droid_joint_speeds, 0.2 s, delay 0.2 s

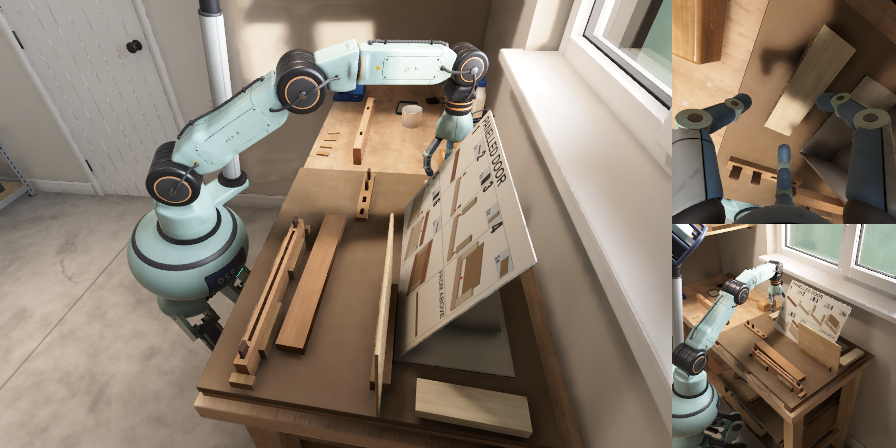R joints -41 45 43 -7 84 111, 484 419 112, 1 0 -100, 36 -93 0, 83, tips 0 -49 147, 43 24 146, -43 25 146. Torso joints 199. Base. Camera 719 -399 628, -45 61 -65, 83 56 -5

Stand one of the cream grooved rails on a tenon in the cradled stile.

[0.08, -0.04, 0.30, 0.00, -0.27, -0.05, 0.41, 0.000, 0.000, 0.000, 0.000, 0.000, 0.000, 0.000, 0.000, 0.000, 0.000, 0.000, 0.000, 0.00]
